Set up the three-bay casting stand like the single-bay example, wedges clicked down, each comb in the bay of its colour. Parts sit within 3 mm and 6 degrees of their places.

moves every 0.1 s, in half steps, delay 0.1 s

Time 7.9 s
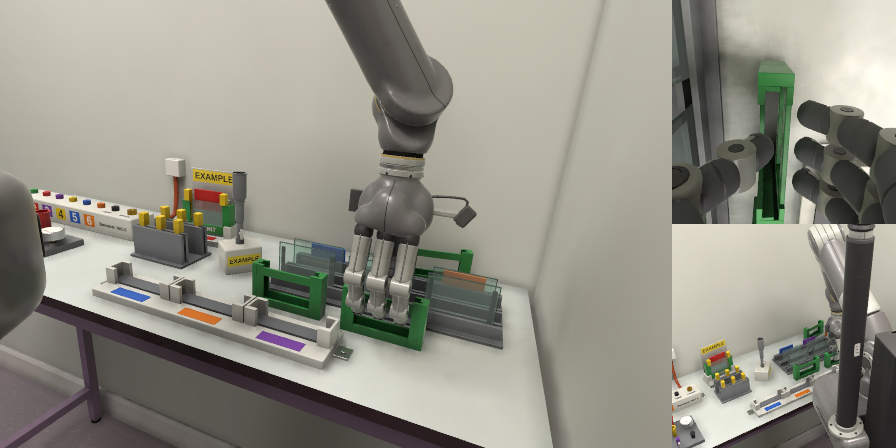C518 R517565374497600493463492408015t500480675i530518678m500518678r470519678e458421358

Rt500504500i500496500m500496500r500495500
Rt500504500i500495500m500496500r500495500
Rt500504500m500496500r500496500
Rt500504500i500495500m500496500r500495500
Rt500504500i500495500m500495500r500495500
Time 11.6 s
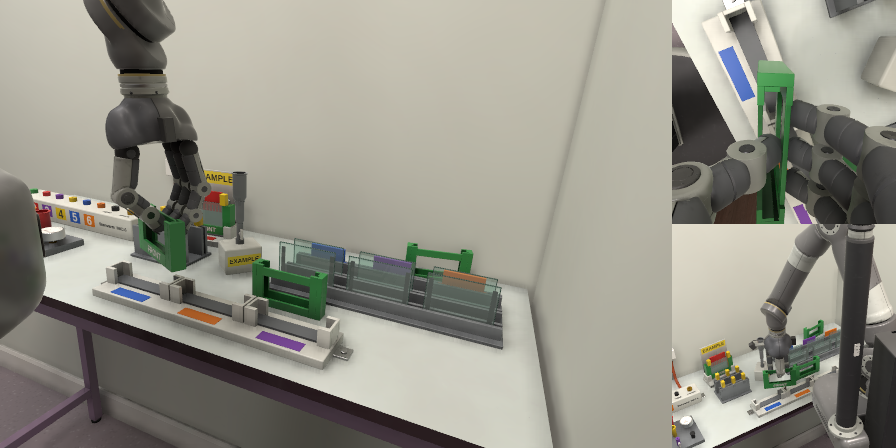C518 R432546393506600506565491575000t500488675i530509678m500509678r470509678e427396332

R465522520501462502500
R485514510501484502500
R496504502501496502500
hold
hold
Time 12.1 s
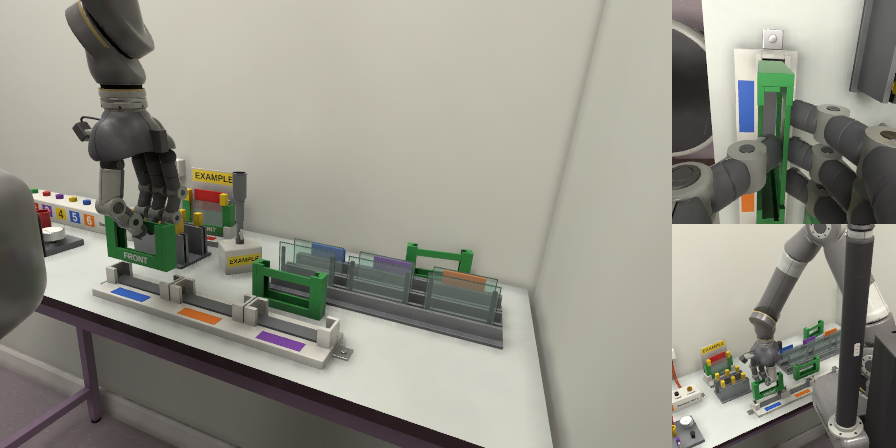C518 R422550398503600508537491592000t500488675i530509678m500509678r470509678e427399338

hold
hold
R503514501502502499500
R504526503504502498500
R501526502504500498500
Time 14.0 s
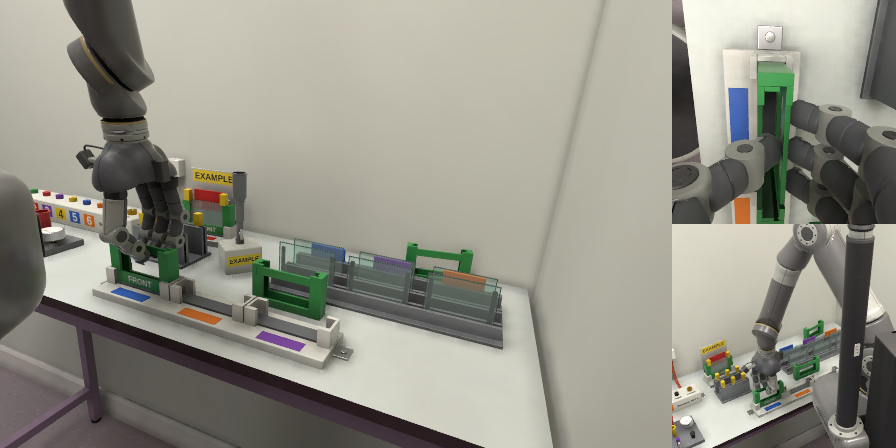C518 R423560398504599511538489592002t500486675i530511678m500511678r470511678e424404346

Rt500494500i500506500m500506500r500506500
Rt500496500i500505500m500505500r500505500
Rm500504500r500504500
Ri500502500
hold
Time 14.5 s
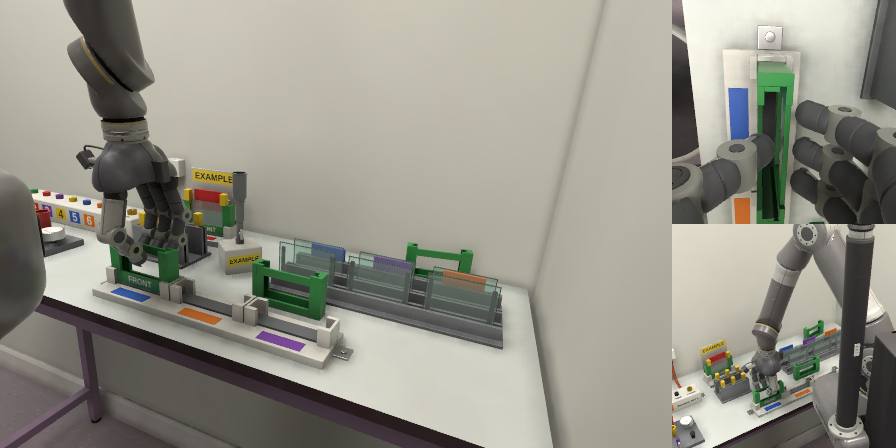C518 R423560398504599511538489592015t500480675i530518678m500518678r470518678e424404346

hold
R500468500
R503440501500494500500t500499500
R521444502500470500500
R540464508498446501500
R550480515496432502500
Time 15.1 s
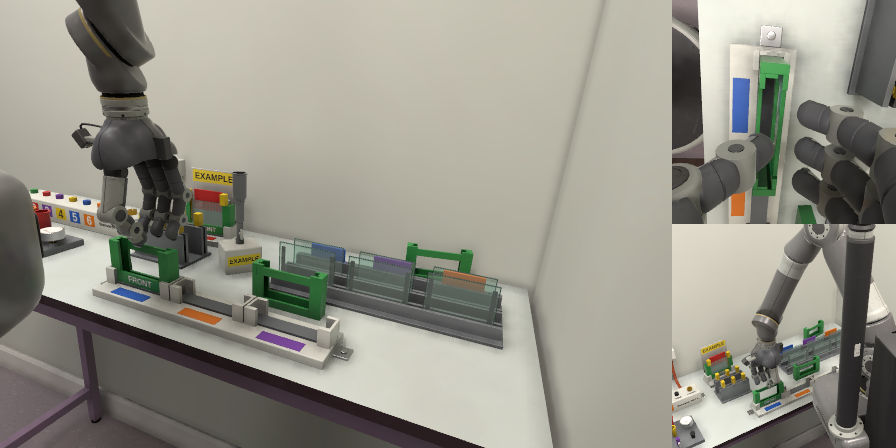C518 R425551398503599511528488595015t500480675i530518678m500519678r470519678e428399338

R553492515498426501500
R554500513497422499500
R554502513497420499500
R556504512497418499500
R556504509500418500500
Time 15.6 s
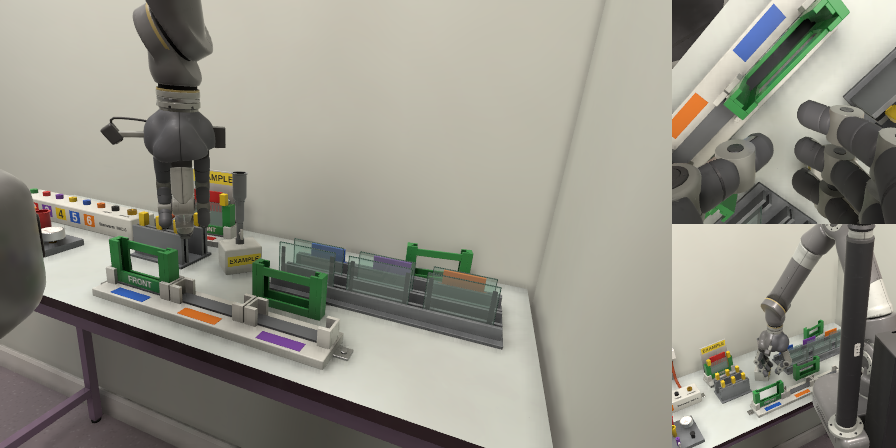C518 R439549402496600508459491591016t500479675i530518678m500519678r470519678e447401337

R556506505500416500500
R555506498499414498500
R555506494498412496500
R555504489499412498500
R555504485499412498500
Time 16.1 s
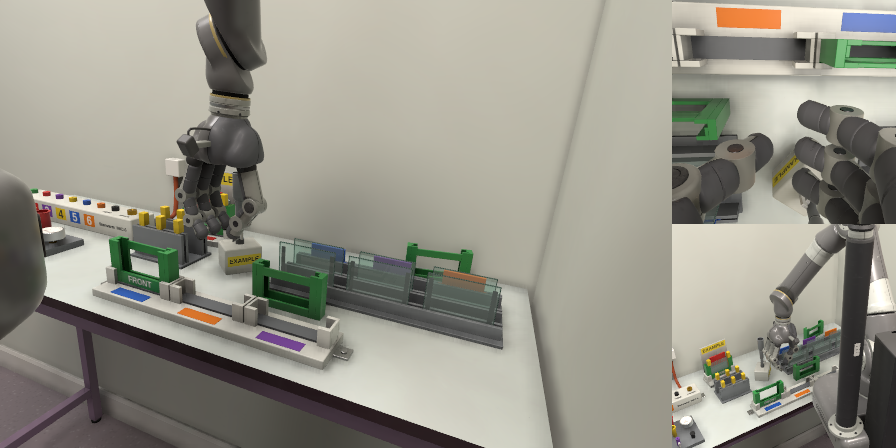C518 R456550402493600502403493524016t500479675i530518678m500519678r470519678e468409335

R554506479501412497500
R552506473501412497500
R552506471501410497500
R553508468501412497500
R551512467502414499500
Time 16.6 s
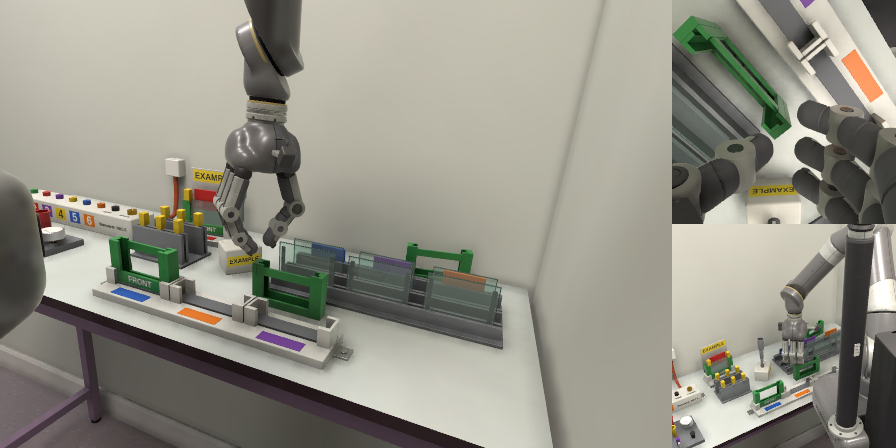C518 R470552396495600497414494449016t500479675i530518678m500519678r470519678e478412329

R545514470502422499500
R534518478502442499500
R519518488502464499500
R506512495499484498500
R502504499499496498500
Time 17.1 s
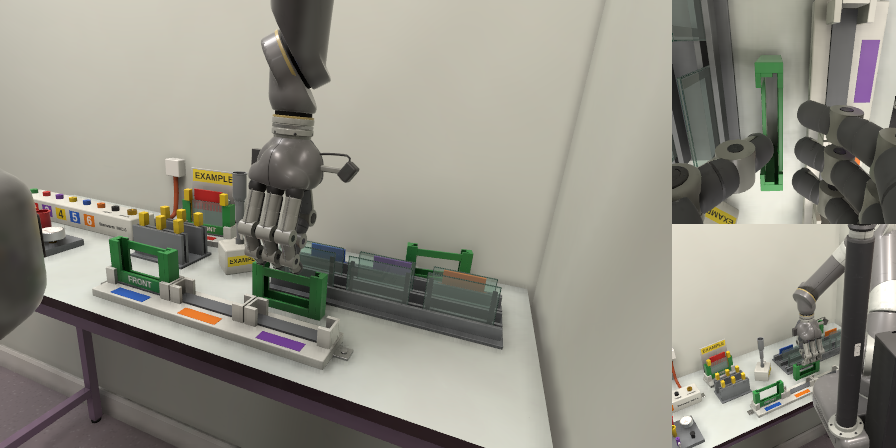C518 R480556390498600497460496408016t500479675i530518678m500519678r470519678e486415324

hold
hold
R502510499507500496500
R500520500512500496500
R497526499508500498500
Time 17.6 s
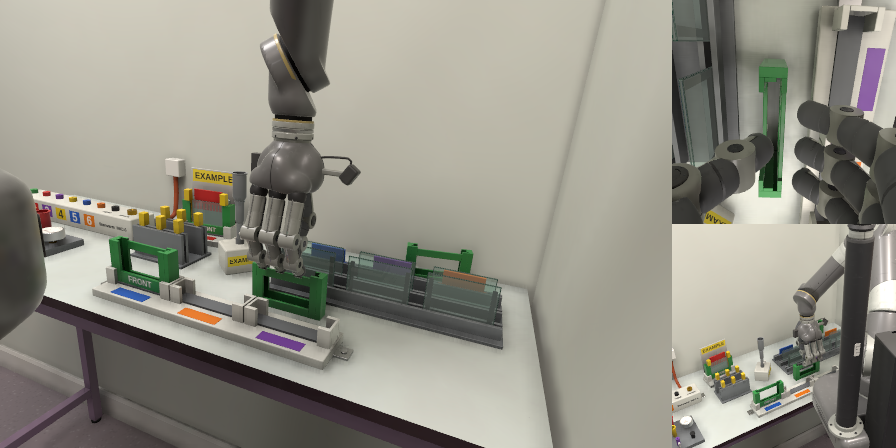C518 R481557389500600499462499408016t500479675i530518678m500519678r470519678e486415324

R500528500
R500526500
R500520500
R500512500
hold
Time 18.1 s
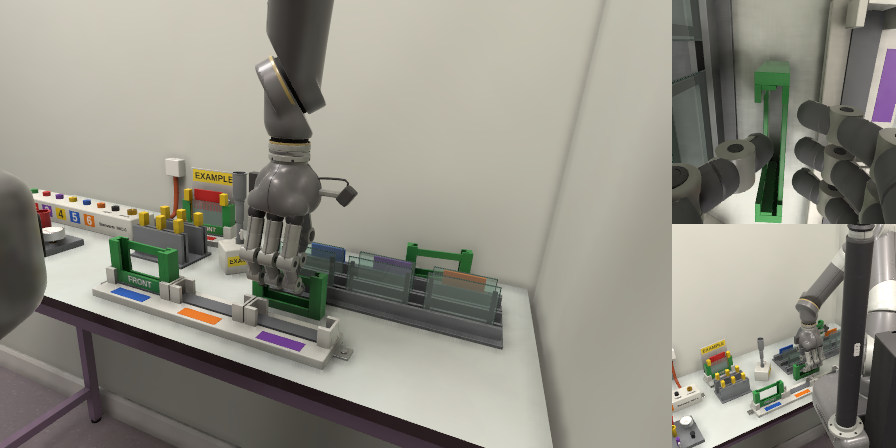C518 R481565390501600502462502408016t500479675i530518678m500519678r470519678e487418327

hold
Rt500503500i500496500m500496500r500496500
hold
Rt500504500i500495500m500496500r500495500
Rt500504500i500495500m500495500r500495500
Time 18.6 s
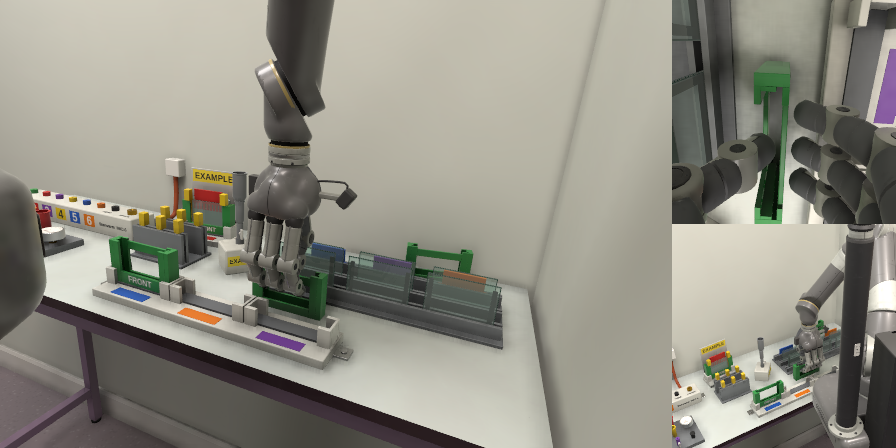C518 R481565390501600502462502408011t500482675i530515678m500515678r470515678e487418327

Ri500495500r500495500
Rt500504501i500495500m500495500r500495500
Ri500495500m500495500r500495500
Rt500499500i500499500m500499500r500499500
Rt500506497i500497499m500498499r500497499
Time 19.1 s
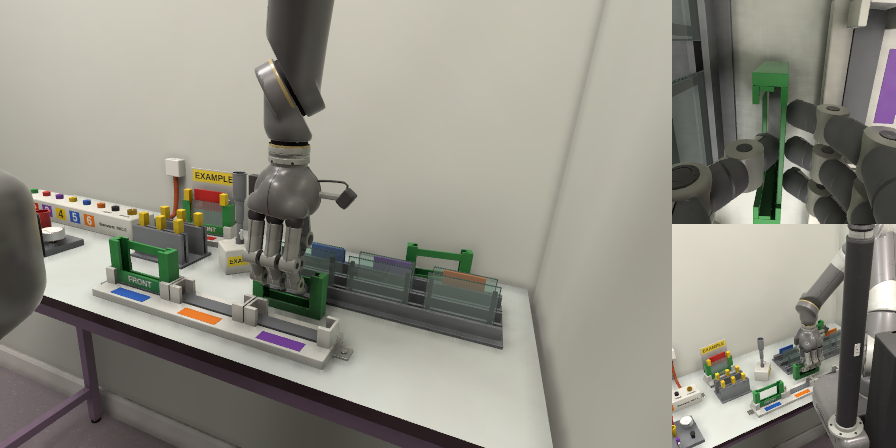C518 R481565390501600502462502408002t500485676i530509679m500510678r470510679e487418327

Rt500513493i500494497m500495497r500494497
Rt500519491i500491496m500492496r500491496
Rt500517492i500491496r500491496
Ri500491496m500492497r500491496
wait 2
R500486500
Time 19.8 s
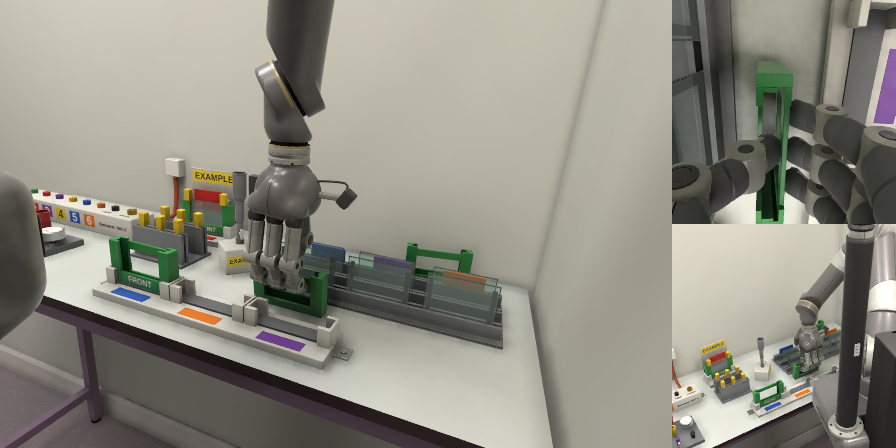C518 R481565390501600502462502408000t500487675i530509678m500509677r470509678e487418327

R502470499500504500500
R502450495500526500500
R502438490500552500500
R503446485498574501500
R505462484497586504500
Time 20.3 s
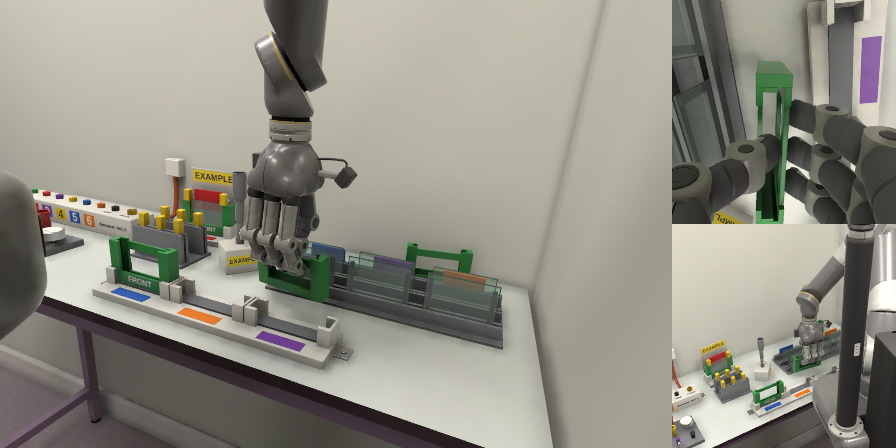C518 R481553388501600502438502422000t500487675i530509678m500509677r470509678e480409321

R506474486497590504500
R505478484497590504500
R504482482499590503500
R506486481499590503500
R507488483499590503500
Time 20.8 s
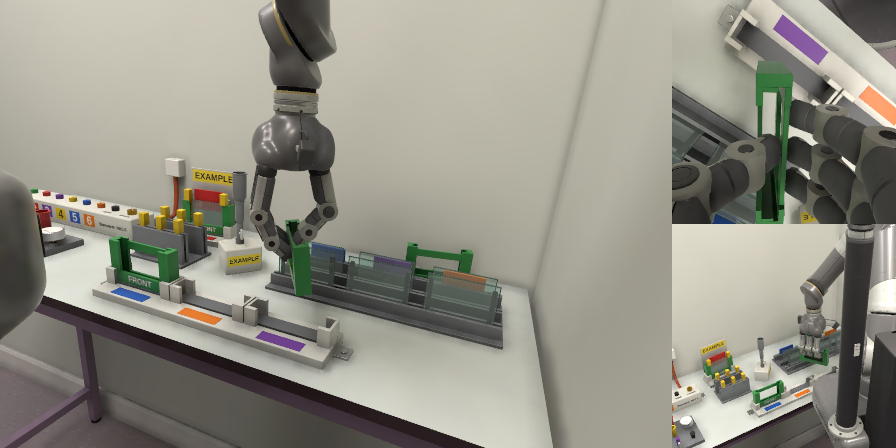C518 R483547383499600501400499498000t500487675i530509678m500509677r470509678e471403318

R505490484499590503500
R504490482499590503500
R504492482501590502500
R505494484501590502500
R504496482501590502500
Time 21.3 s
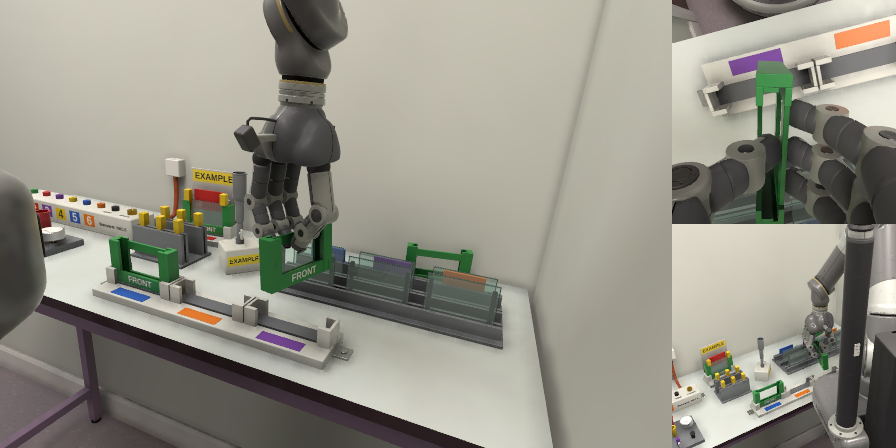C518 R484544378498600502434497575000t500487675i530509678m500509677r470509678e463399317

R505498484503590501500
R504502482503590501500
R504510482502588499500
R505518484502582499500
R503526489502560499500
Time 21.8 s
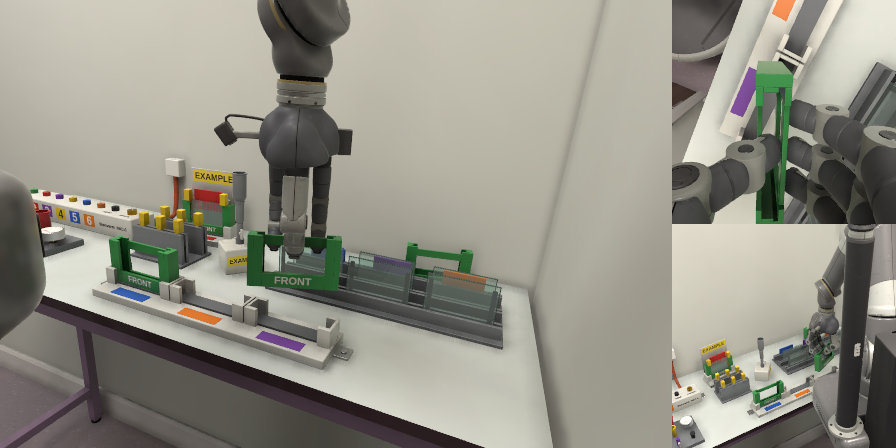C518 R485545374500600506507494600000t500487675i530509678m500509677r470509678e458397318

R501532493500536500500
R501522497500516500500
hold
R499498498
hold
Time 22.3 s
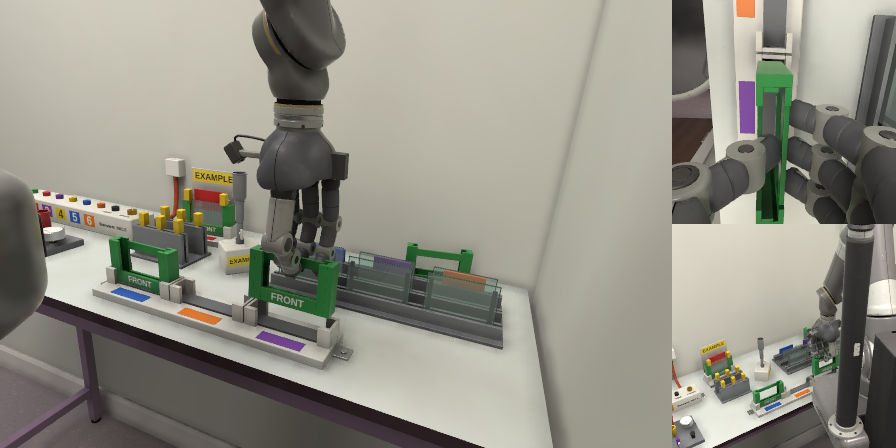C518 R486551373502600506538494592000t500487675i530509678m500509677r470509678e458398322

R500500500
R501510502505500497500
R501520502509502495500
R500522500
R500520500502500499500
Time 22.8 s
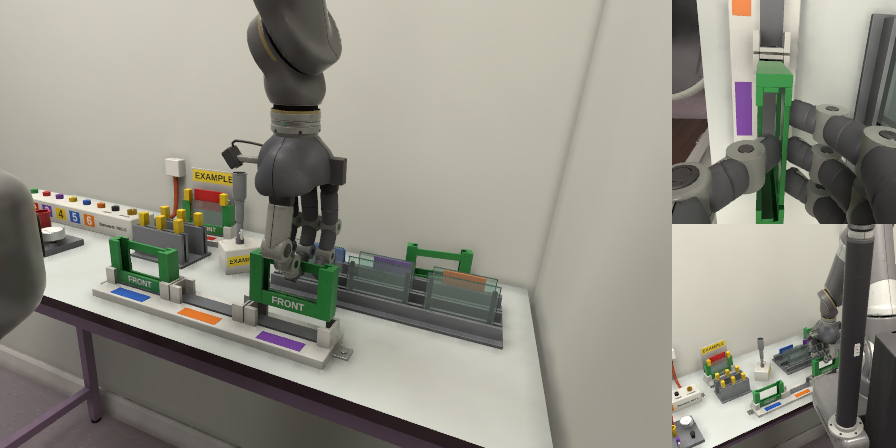C518 R486553373504599509538490592000t500487675i530509678m500509677r470509678e459399323

R500520500
R501522497
R500522500
R500520500
hold
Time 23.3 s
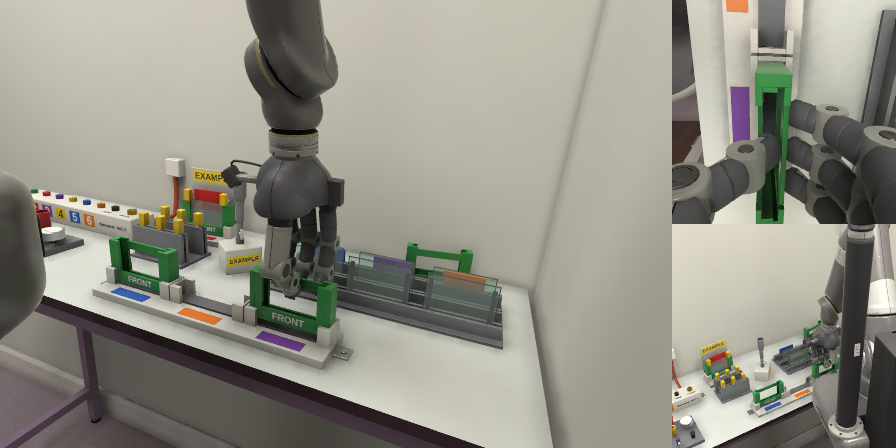C518 R486559373504599510538489592000t500487675i530509678m500509677r470509678e462402327

hold
R500500500
hold
R500500500t500512495i500492497m500494498r500492497
Rt500504498i500497499m500498499r500497499
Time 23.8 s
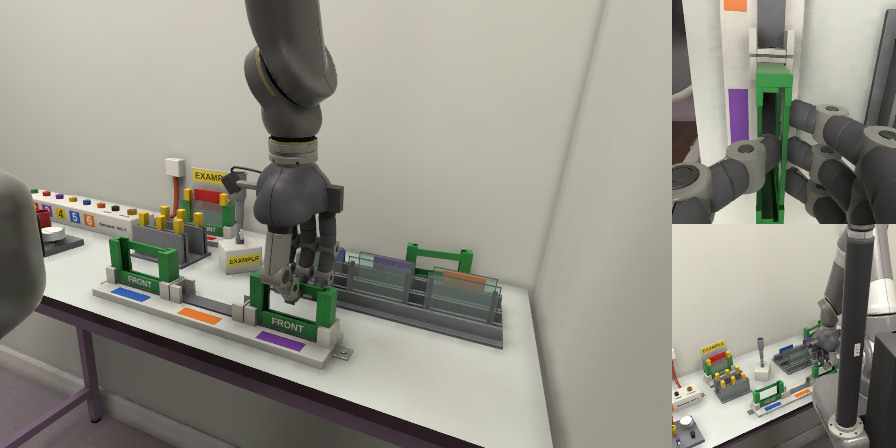C518 R486560373504599510538489592000t500487675i530509678m500509677r470509678e463403329

Rt500499500i500501500m500501500r500501500
Rt500498500i500502500m500502500r500502500
Rt500497500i500503500m500503500r500503500
Rt500496500i500504500m500504500r500504500
Rt500494500i500507500m500507500r500507500
Rt500496501
hold
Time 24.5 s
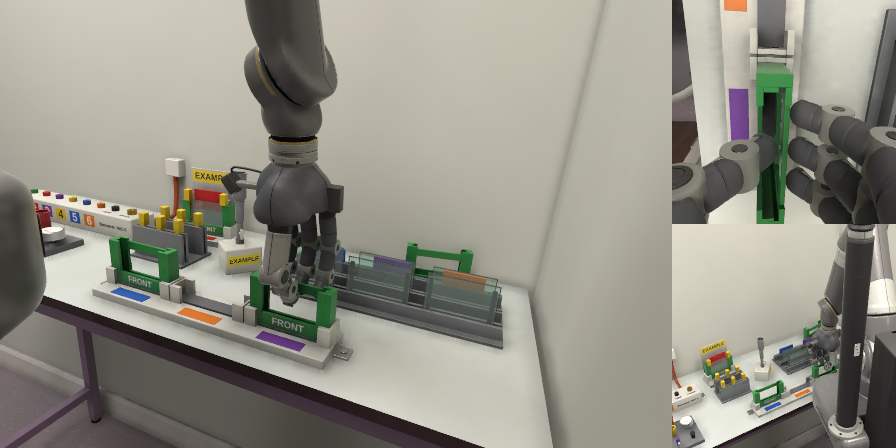C518 R486560373504599510538489592009t500482675i530514678m500514678r470514678e463402328

Ri500502500
hold
hold
R500468500
R505440504500506500500
R526444520498536501500
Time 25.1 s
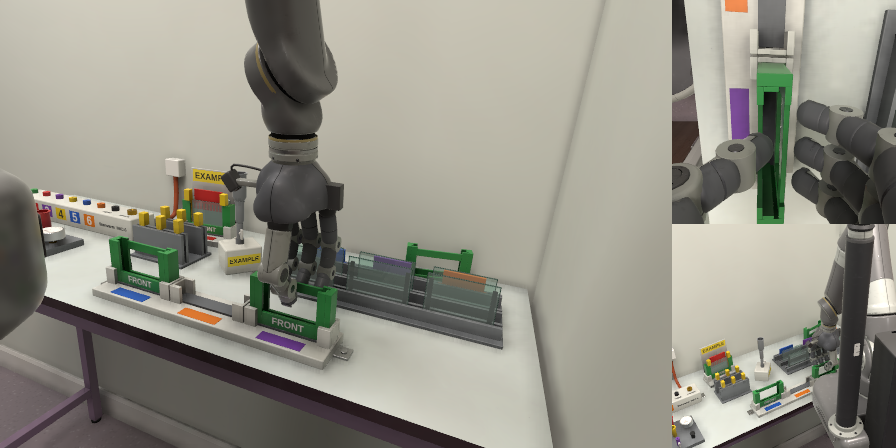C518 R486558373504599510538489592015t500479676i530518678m500518678r470518678e461401326

R553462542495568503500
R568480557494586505500e506520542
R571488558495592507500
R571492555497594506500
R572494557497594506500
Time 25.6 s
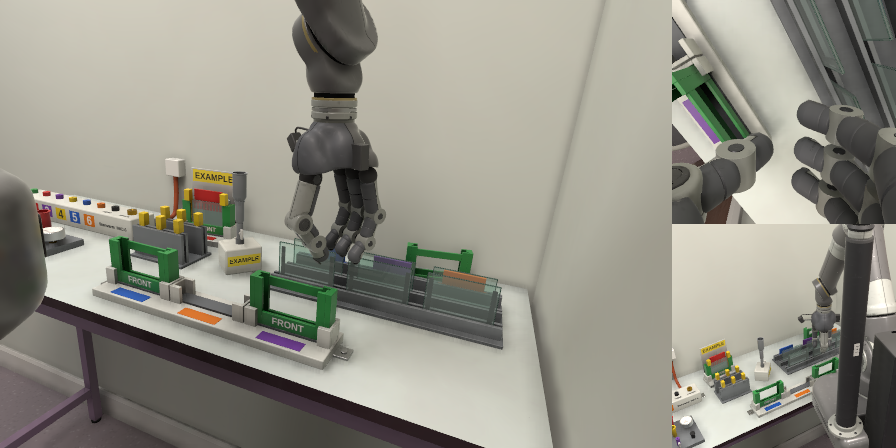C518 R502548385504600502590495544015t500479676i530518678m500518678r470518678e460404335

R572498557498592505500
R571498555501592506500
R570498554503592505500
R573500555503592505500
R571502555505592504500
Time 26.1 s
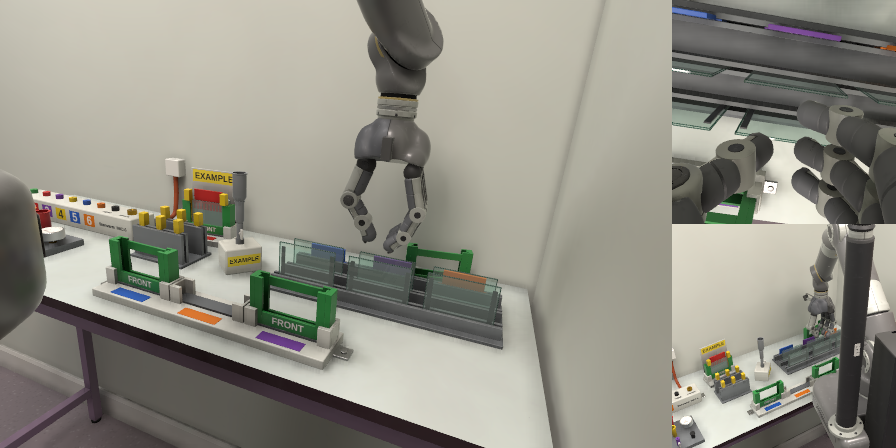C518 R522547401498600500590502456015t500479676i530518678m500518678r470518678e467418349

R570504554506594503500
R570508554508594503500
R570512554507592501500
R570520554507590501500
R564528550508586498500
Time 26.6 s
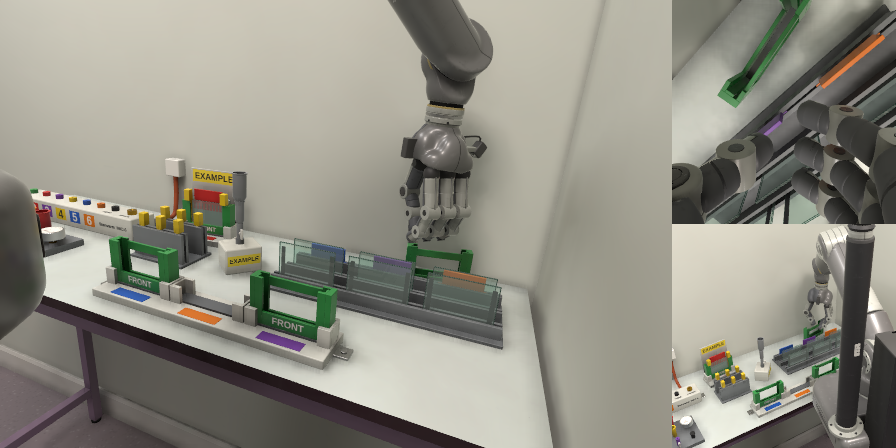C518 R541549416497600508522508403015t500479676i530518678m500518678r470518678e473436361

R547536534507562496500
R526536520505536497500
R513522507504516498500
hold
hold
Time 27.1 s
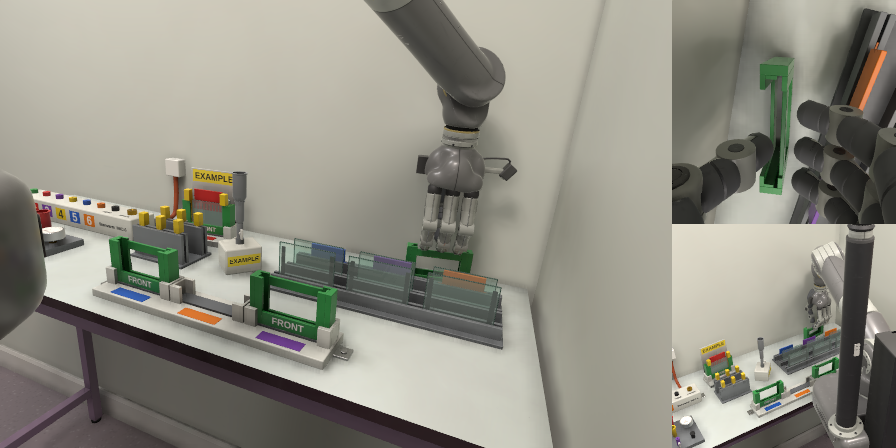C518 R551557423502599512480512403015t500479676i530518678m500518678r470518678e475445365

hold
R499510503
R498520505499498498500
R500526504
R501526502502498499500
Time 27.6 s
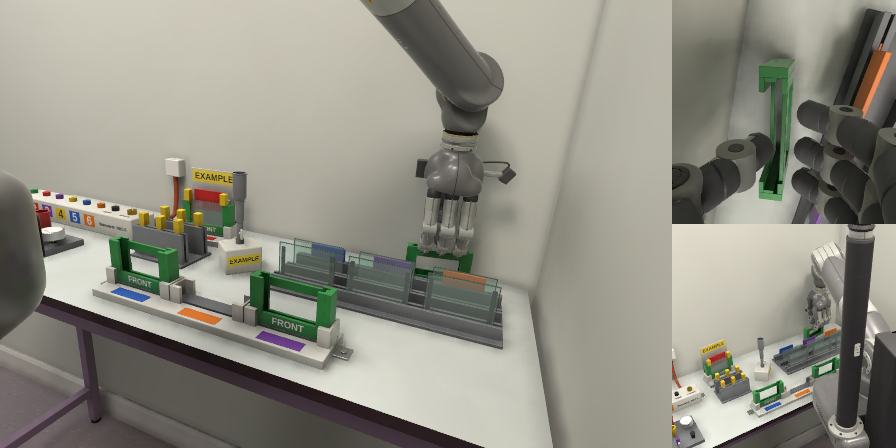C518 R550559424503599512481512403015t500479676i530518678m500518678r470518678e475446366

R502526499
R500522500
R498512501
hold
hold
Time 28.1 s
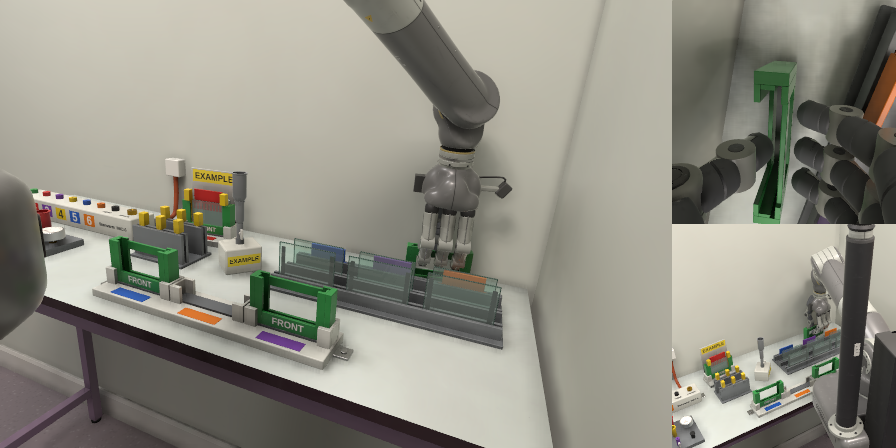C518 R550565424503599513482513402015t500479676i530518678m500518678r470518678e477449367

R500500500t500504500i500496500m500496500r500496500
Rt500505500i500495500r500495500
Rt500505500i500495500m500496500r500495500
Rt500505500i500495500m500495500r500495500
Rt500505500i500495500r500495500
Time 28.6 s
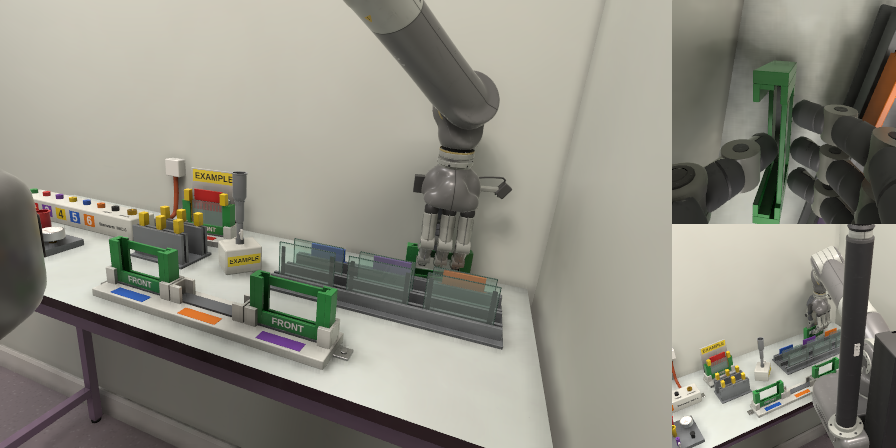C518 R550565424503599513482513402007t500484676i530514678m500514678r470513678e476449367

Rt500505500i500495500m500495500r500495500
Rt500500499i500499500m500495500r500498500
Rt500502499i500499499m500499500
Rt500509496i500495498m500497498r500495498
Rt500517493i500492497m500495497r500492496
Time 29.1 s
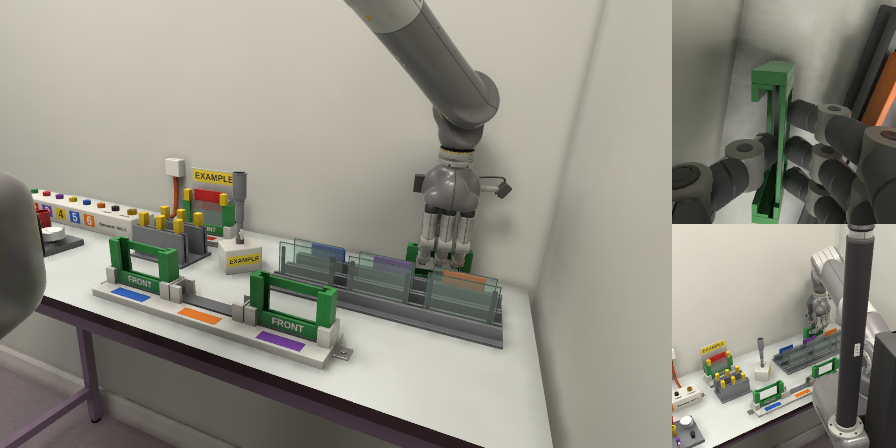C518 R550565424503599513482513402002t500485676i530511678m500510678r470510679e476449367

Rt500520490i500490496m500491496r500490495
R500496500t500519491r500490495
R500486500i500489495
R498470501t500517492
R489438501500492500500m500491496
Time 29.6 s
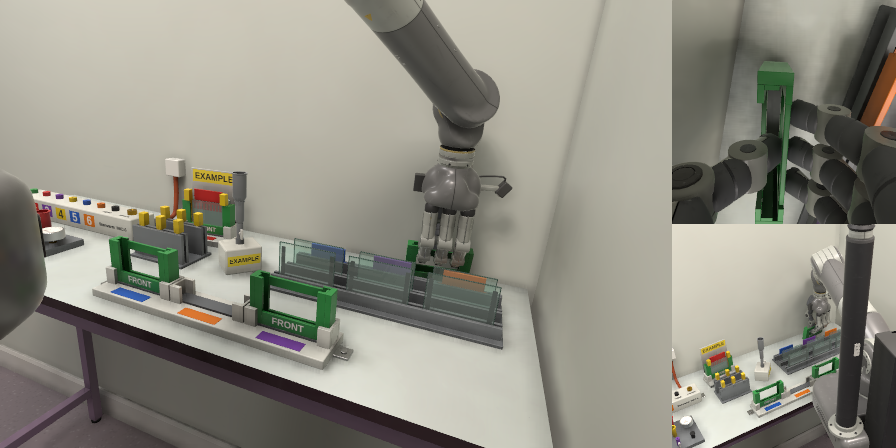C518 R550563424503599513482513402000t500488675i530510678m500510678r470510678e476447366

R473414500498478501500
R443410503498456501500e473428474
R415422506498436501500e464424469
R394440508496422500500e458430472
R382458507496414500500
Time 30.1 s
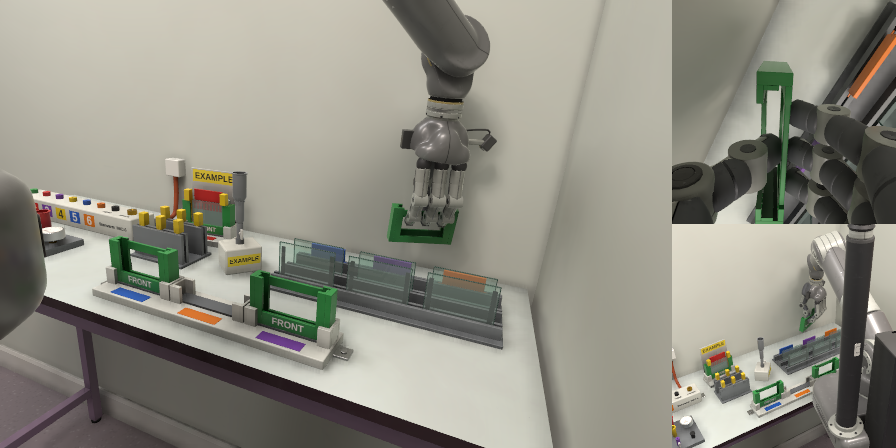C518 R539543425499599513513513402000t500488675i530510678m500510678r470510678e469432361

R379470506496410500500
R378476500496408500500
R380480490496406500500
R384480476497406499500
R391480464498406501500
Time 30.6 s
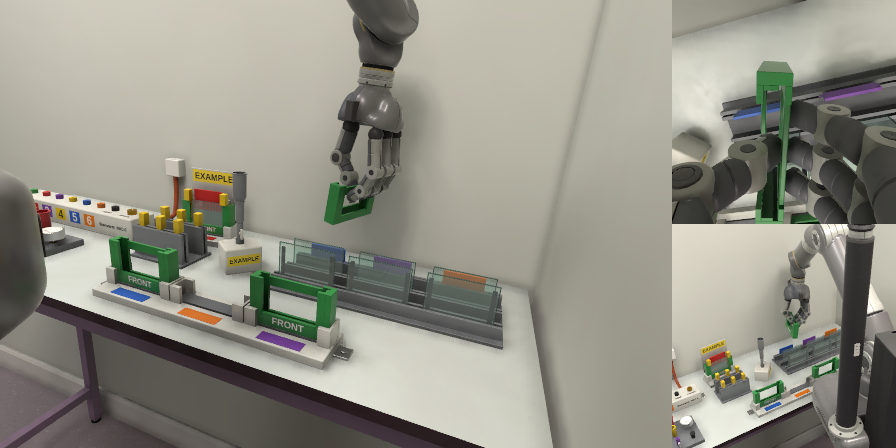C518 R503534424493600505588508453000t500488675i530510678m500510678r470510678e456414351

R397478452497406499500
R403478438497406499500
R406480427499406498500
R411484415499408498500
R415492409499410498500
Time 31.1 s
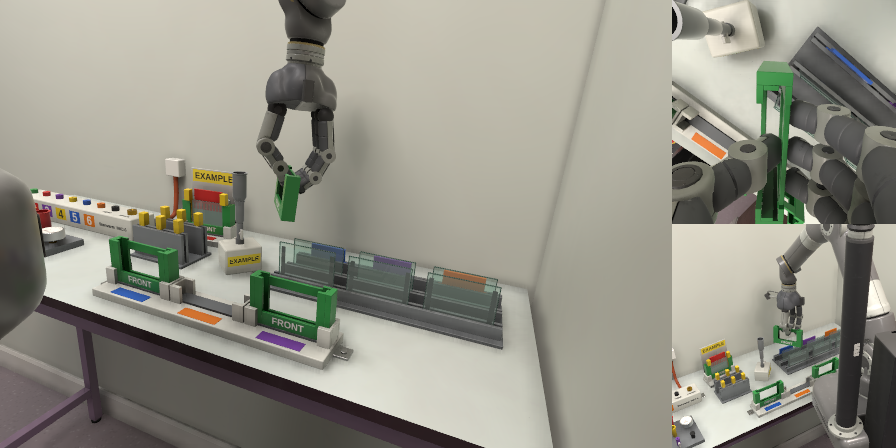C518 R478529410495600499595506532000t500488675i530510678m500510678r470510678e448402338

R418516412500412500500
R425544420498420501500
R444576439498440501500
R464596460498460501500
R483584480500480500500
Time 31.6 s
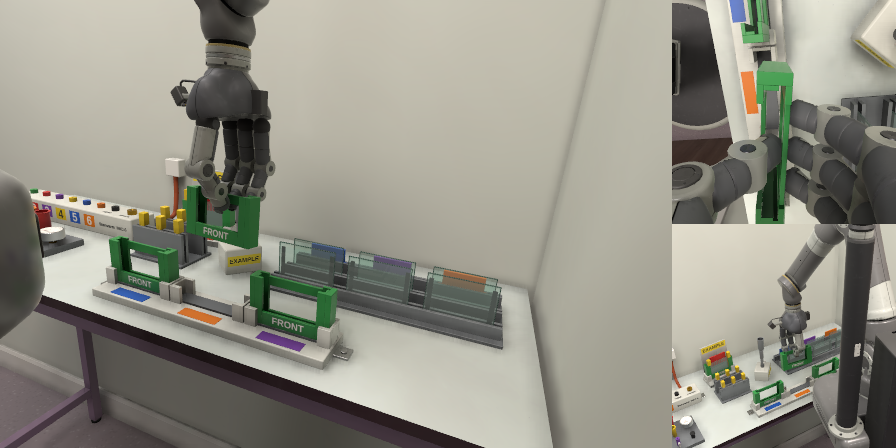C518 R457537388499600496546504589000t500488675i530510678m500510678r470510678e441395327

R495556494500494500500
R499524498
R499506498
hold
hold
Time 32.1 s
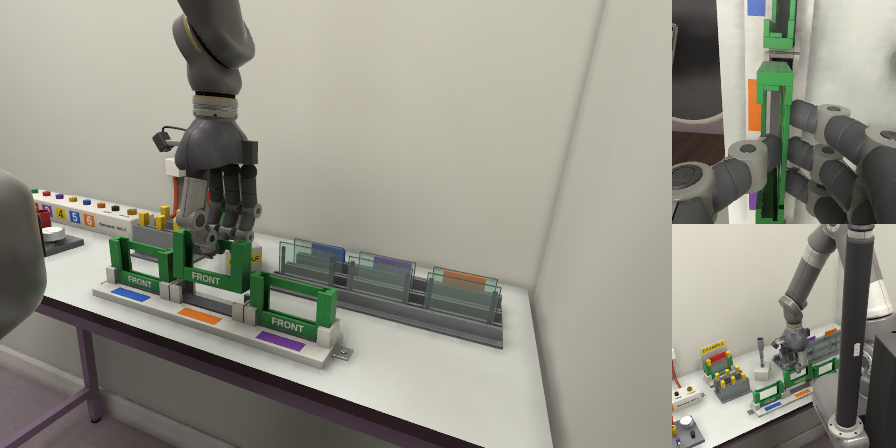C518 R454551386499600496537504593000t500488675i530510678m500510678r470510678e444400335

R502508499511500499500
R502518499519500497500
R501520497514500497500
R499518498
R500520500
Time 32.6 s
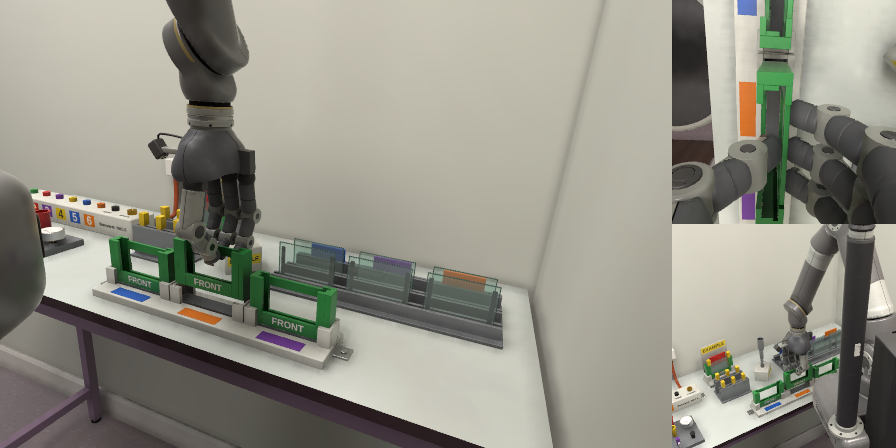C518 R455554386501600505537495593000t500488675i530510678m500510678r470510678e445399334

R500522500
R499522498
R500520500
R500512500
hold
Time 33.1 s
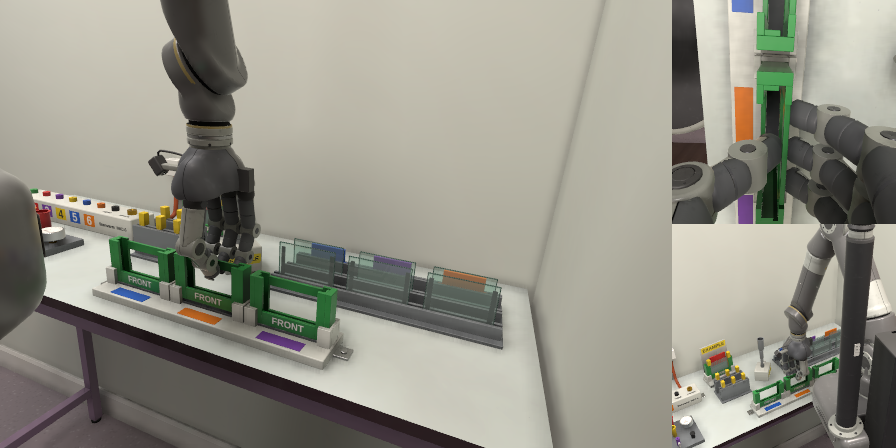C518 R455560386501600505538495593000t500488675i530510678m500510678r470510678e446402339

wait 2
Rt500513495i500492497m500493497r500492497
Rt500504498i500497499m500497499r500497499
Rt500499500i500501500m500501500r500501500
Rt500498500i500502500m500502500r500502500
Rt500497500i500503500m500503500r500503500
Rt500496500i500504500m500504500r500504500
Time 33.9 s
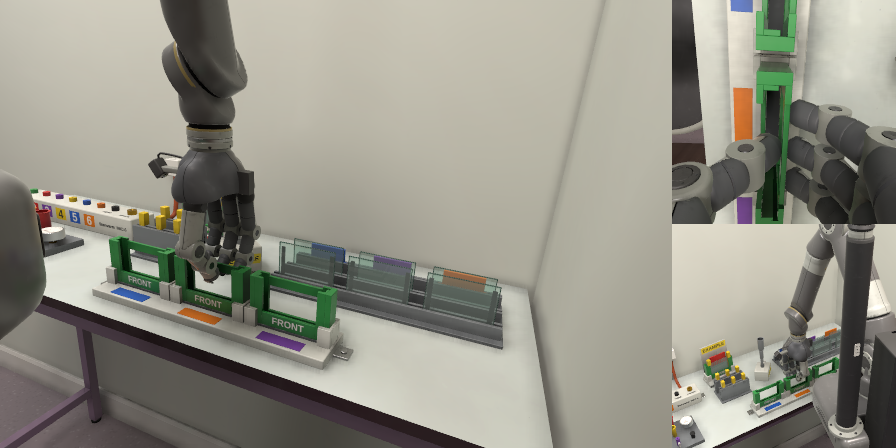C518 R455560386501600505537495593002t500486676i530512678m500511678r470511678e446402340

Rt500494500i500506500m500506500r500506500
hold
hold
Rr500502500
hold
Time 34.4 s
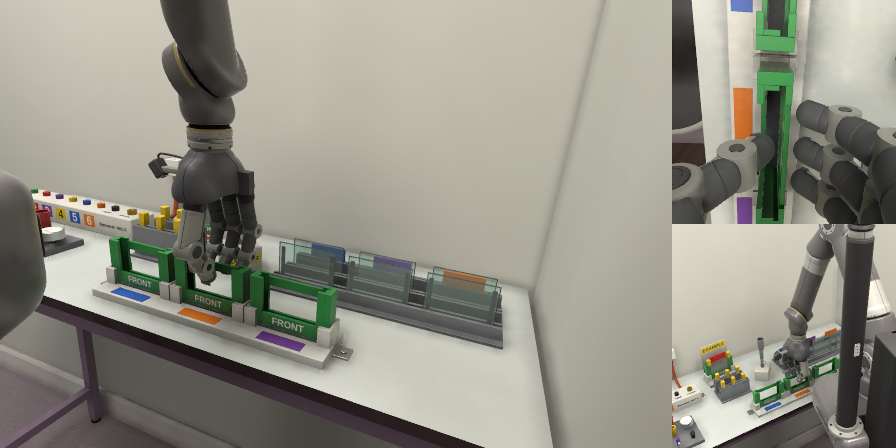C518 R455560386501600505537495593015t500480676i530518678m500518678r470518678e446402340

hold
R500468500
R503440501500506500500i500499500r500499500
R512444505502534499500t500504499i500497499m500498500r500498499
R525464514502566499500t500501500i500499500m500501500r500499500
R529480521500582500500t500504498i500497499m500498499r500498499
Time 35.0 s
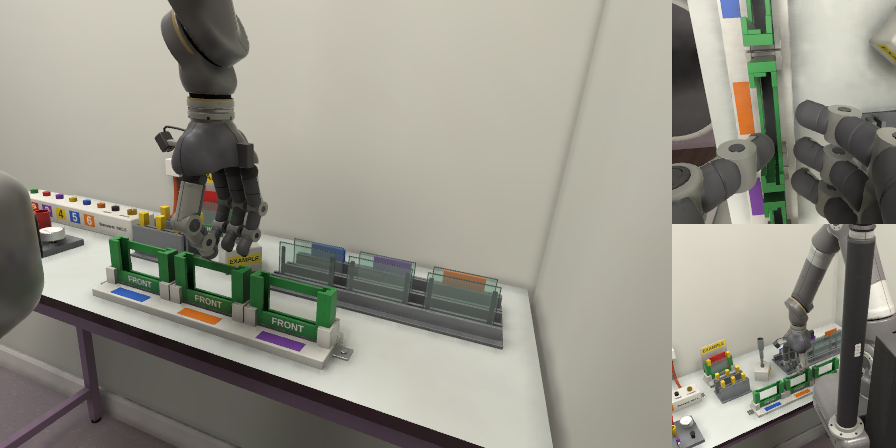C518 R456550386502600506554494584013t500481675i530517678m500517678r470517678e443398332

R531488520499586498500t500499500i500501500m500499500r500499500
R532494519499588498500i500501500
R532496522501588497500
R532498522501588497500t500499501
R531498520499586498500
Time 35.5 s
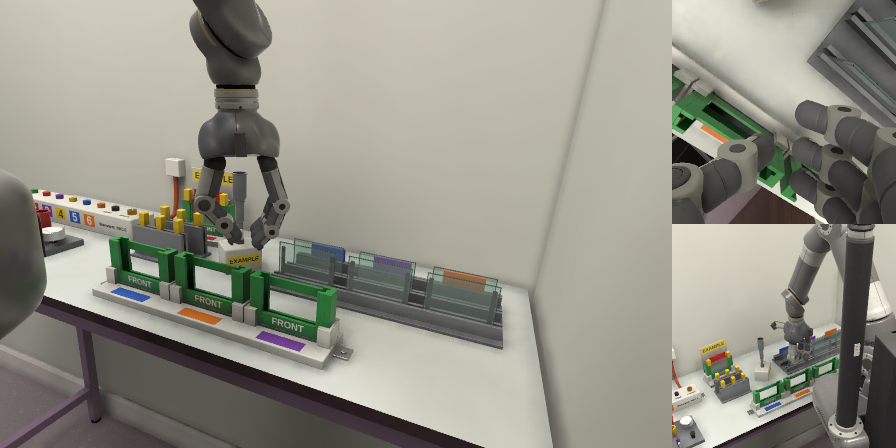C518 R465548392506600502599493516012t500481675i530517678m500517678r470517678e437399336

R532498519498586496500r500501500
R532500519498588496500
R531500520499588498500
R533500521499588498500
R533502521499588498500e497526538
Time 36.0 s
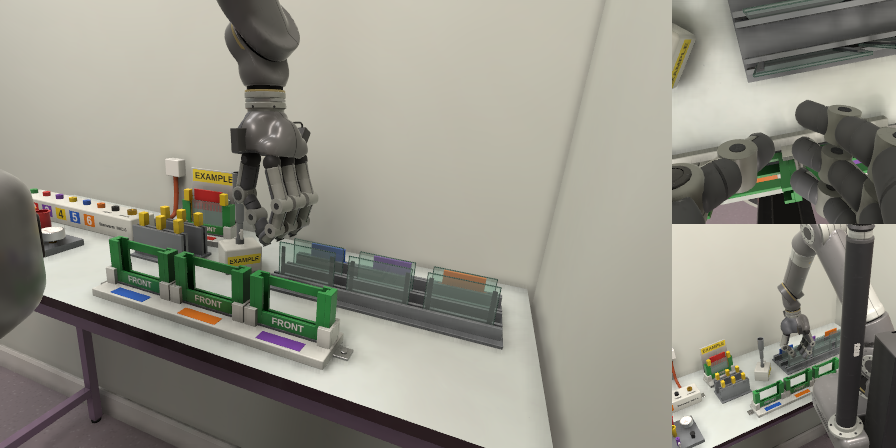C518 R475547398506600494571491430013t500480676i530517678m500517678r470517678e432406348

R531502520499586498500e500528536
R532504519497586499500
R532504519497588499500
R532506519498586501500
R532510517500578500500
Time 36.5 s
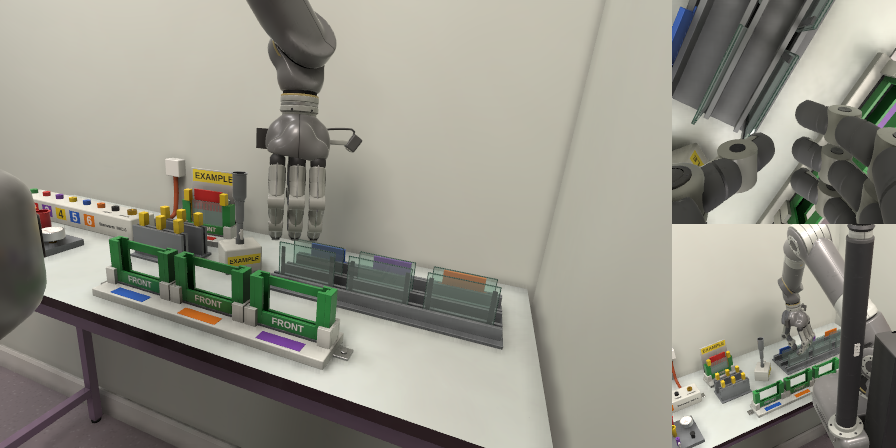C518 R484548404499599489495489401013t500480676i530517678m500517678r470517678e432415359

R524514512500560500500
R514514509500538500500
R506508503500518500500
Rm500501500
hold
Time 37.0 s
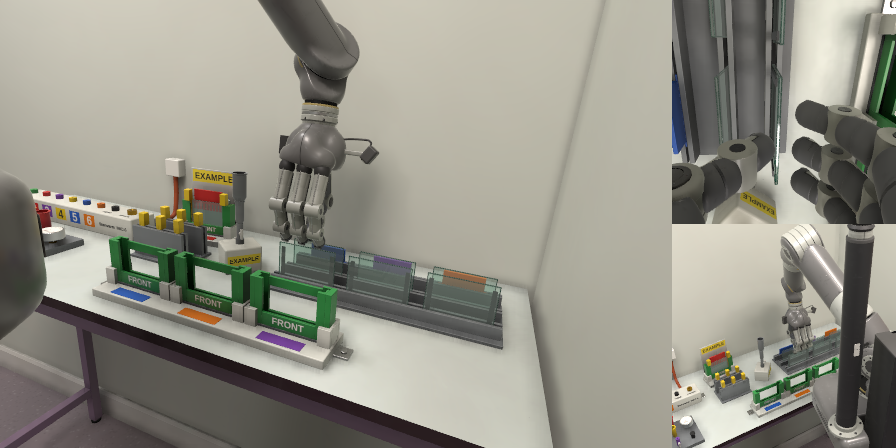C518 R487551406495599490463489408013t500480676i530517678m500517678r470517678e433419364

hold
R501510502499498498500
R502522504
R499528503
R500530500
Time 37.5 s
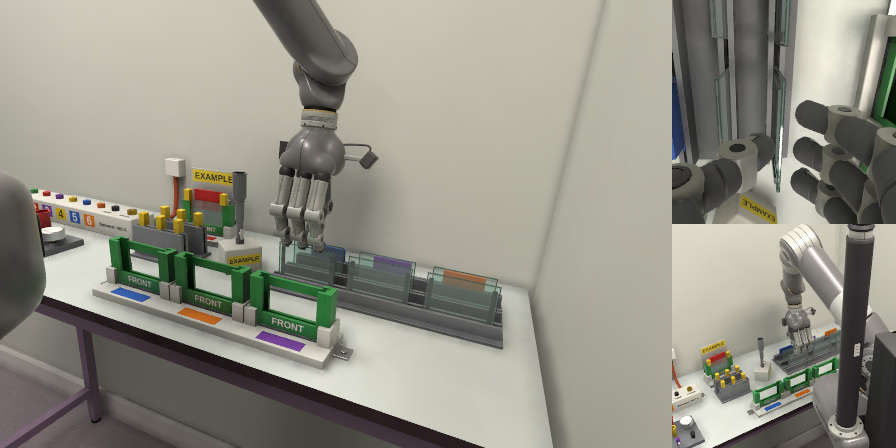C518 R488554406496599489463488408014t500480676i530517678m500517678r470517678e433421365

R500528500502500499500
R500524500
R500514500
R500504500
R500500500
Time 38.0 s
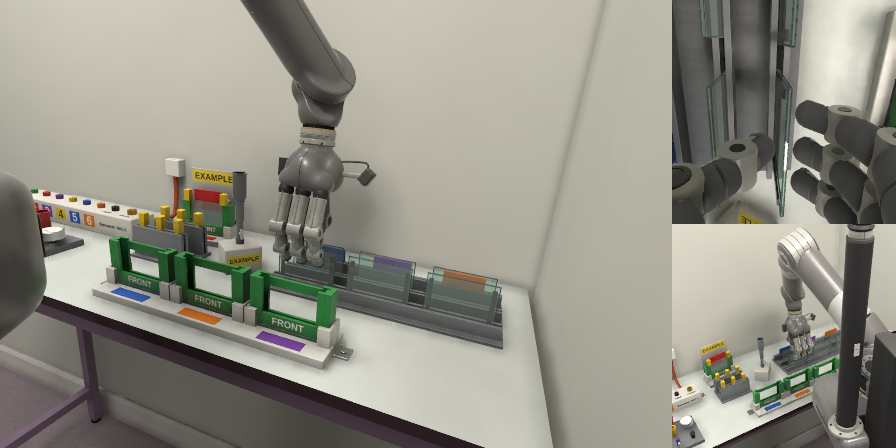C518 R488560406496599490463489408014t500480676i530517678m500517678r470517678e434424368

Rt500504500i500496500m500496500r500496500
Rt500505500i500495500
Rt500505500i500495500m500495500r500496500
Rt500505500i500495500m500495500r500495500
Rt500505500i500495500m500495500
Rt500505500i500495500m500495500r500495500
